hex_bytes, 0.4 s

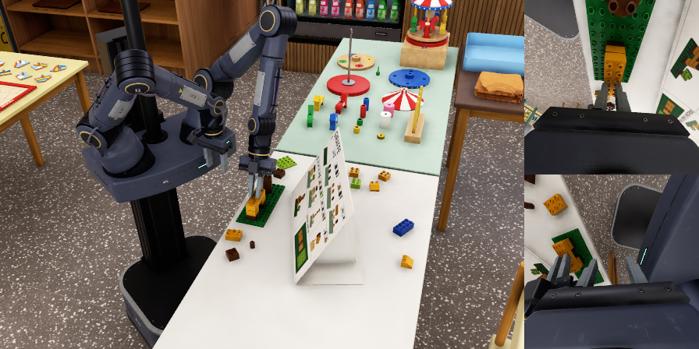R -192 960 1402, 0 100 0, -82 0 57, 52. L -73 1035 1342, -15 91 -38, 94 0 -35, 13. Base. Camera 1118, -3 58 81, 100 5 0

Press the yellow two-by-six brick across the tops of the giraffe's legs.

7FF8047FF80080080087081A7F6876800800800E1C800800800
